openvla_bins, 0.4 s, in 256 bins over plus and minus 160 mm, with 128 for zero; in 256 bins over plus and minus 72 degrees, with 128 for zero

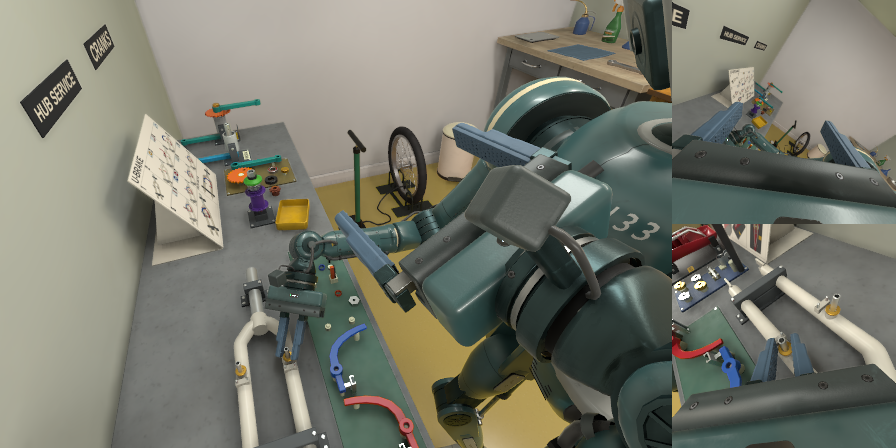R -94 247 697, -15 96 -21, -97 -11 21, 20. L 59 -33 288, -43 -50 75, 80 -60 6, 110. Base. Camera 1518, -5 -77 -63

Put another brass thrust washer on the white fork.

128 128 128 128 128 128 81 128 128 128 128 128 128 255 128 128 128
